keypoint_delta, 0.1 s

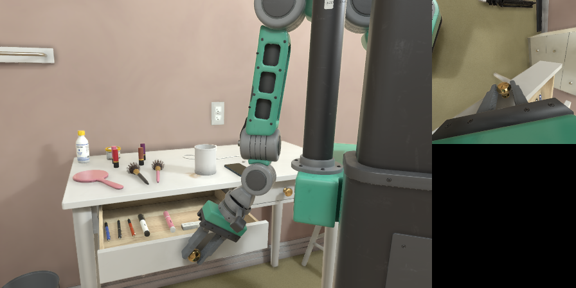R -54 438 693, -59 80 7, -78 -55 -29, 34. Camera 1120, 0 21 98, 100 -1 0

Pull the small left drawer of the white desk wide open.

R513500463477483482530521502
